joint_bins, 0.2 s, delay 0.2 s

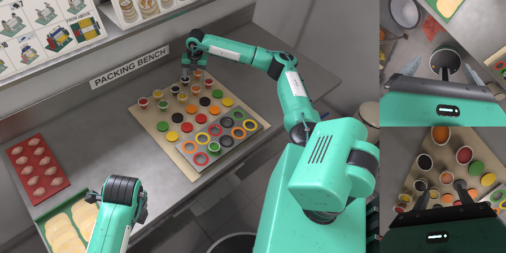R joints 71 73 -66 77 -96 94 -102, 575 -626 127, 0 1 -100, -96 -27 0, 70. L joints 101 40 -84 116 -76 98 -102, 482 134 261, 0 0 -100, 0 -100 0, 110. Torso joints 640. Base. Camera 261 348 1083, 19 -57 -80, -94 -35 3

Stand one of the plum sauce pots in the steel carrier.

124 128 127 128 128 124 128 161 128 128 128 128 128 128 128 255 128 128 128 128
